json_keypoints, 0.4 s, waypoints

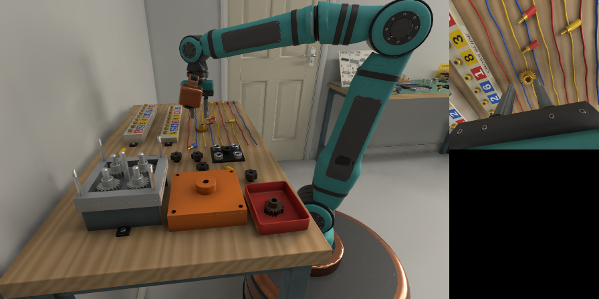R 496 -100 64, 0 0 -100, -99 -15 0, 38. Camera 273 731 349, 14 -88 -45, -99 -15 -1
{"arm": {"points": [496.3, -100.4, 184.1, 525.1, -95.7, 64.1, 467.6, -104.6, 64.1]}}

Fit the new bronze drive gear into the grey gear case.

{"arm": {"points": [488.0, -99.9, 147.1, 517.1, -97.6, 27.1, 459.0, -101.9, 27.1]}}
